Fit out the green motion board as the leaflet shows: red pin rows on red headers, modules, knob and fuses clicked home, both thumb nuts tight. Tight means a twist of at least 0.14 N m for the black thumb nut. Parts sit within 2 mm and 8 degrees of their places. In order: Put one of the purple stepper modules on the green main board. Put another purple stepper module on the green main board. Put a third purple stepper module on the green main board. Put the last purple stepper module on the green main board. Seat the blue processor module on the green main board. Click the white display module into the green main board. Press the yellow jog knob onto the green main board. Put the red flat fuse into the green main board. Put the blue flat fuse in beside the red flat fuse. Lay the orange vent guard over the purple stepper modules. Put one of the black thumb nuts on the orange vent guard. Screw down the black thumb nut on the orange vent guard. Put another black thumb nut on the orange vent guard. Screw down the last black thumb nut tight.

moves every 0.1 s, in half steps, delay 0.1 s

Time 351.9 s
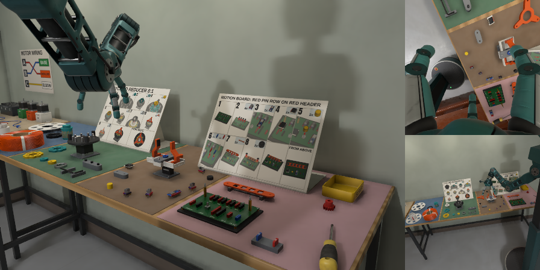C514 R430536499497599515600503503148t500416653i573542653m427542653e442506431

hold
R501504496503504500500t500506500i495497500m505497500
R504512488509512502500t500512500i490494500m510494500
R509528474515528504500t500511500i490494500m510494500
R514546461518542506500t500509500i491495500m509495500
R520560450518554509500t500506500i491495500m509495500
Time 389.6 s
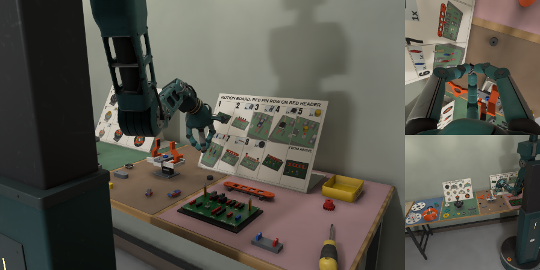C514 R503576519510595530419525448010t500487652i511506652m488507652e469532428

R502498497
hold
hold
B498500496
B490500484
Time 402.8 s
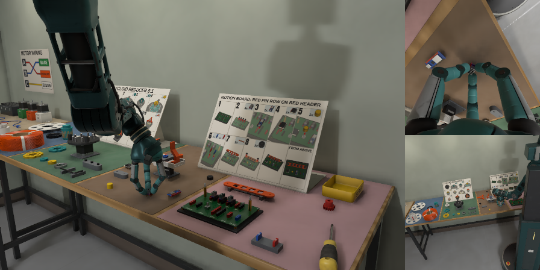C514 R462596477500600500405500531012t500486653i513507654m487507654e448526418

Rt500503498i493496496m507496496
Rt500505497i488493495m512493495
Rt500507496i485492493m515492493
Rt500508496i487493493m513493493
Rm513493493
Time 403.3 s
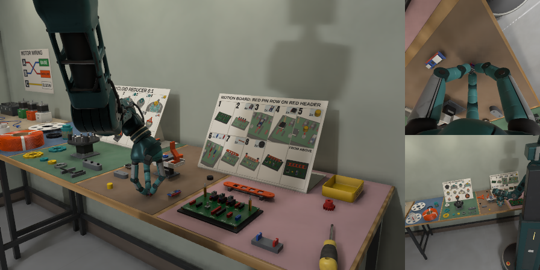C514 R462596477500600500405500531010t500487652i511507653m488507653e448526418

hold
hold
R500490500
R500480500
R501464498501500498500
R506452499504502498500
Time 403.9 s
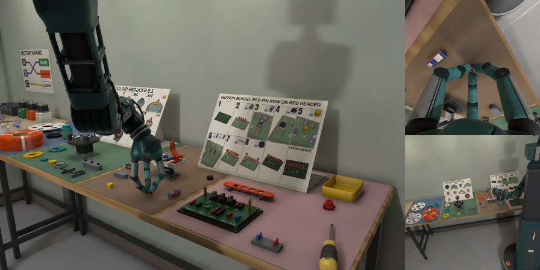C514 R462594477500600500405500531009t500487652i511507653m489507653e448526417

R521442496512506497500
R536440492519512494500
R551450485525516494500
R562462484526520492500
R564474485525520494500
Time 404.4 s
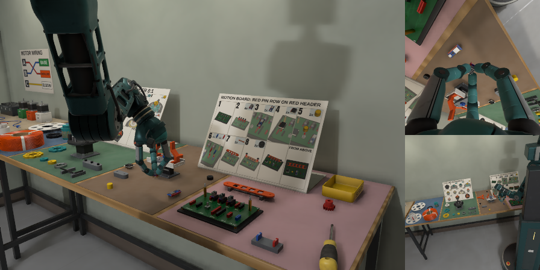C514 R469580476504599514408499538009t500487652i511507653m489507653e449530409

R558482489524518495500
R543490492518514496500
R526496495512510497500
R512500497
hold
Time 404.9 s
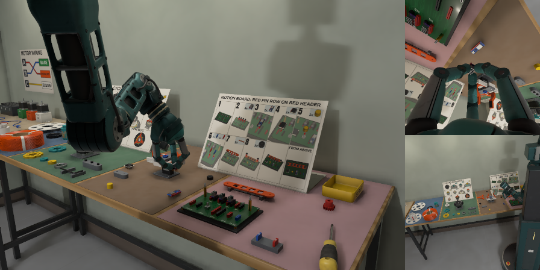C514 R482575474511594531414493551009t500487652i511507653m489507653e452532401

hold
R513500510500508503500
R529498522501520506500
R551498535503536510500
R567498547505550514500
